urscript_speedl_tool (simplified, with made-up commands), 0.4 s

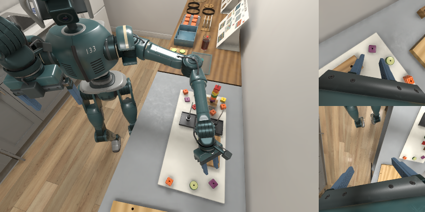R -307 367 275, 0 100 0, 98 0 18, 110. L 212 700 166, 23 86 -46, -89 0 -46, 43. Base. Camera 1659, -1 81 58, 100 1 0

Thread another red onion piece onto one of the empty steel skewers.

right: speedl(in_tool([0.000, 0.000, 0.000, 0.00, 0.00, 0.00]), a=5)
right: rq_move(0)
left: speedl(in_tool([0.048, 0.004, 0.122, 0.16, 0.05, -0.23]), a=5)
left: rq_move(154)
set_base([0.000, 0.000, 0.000])
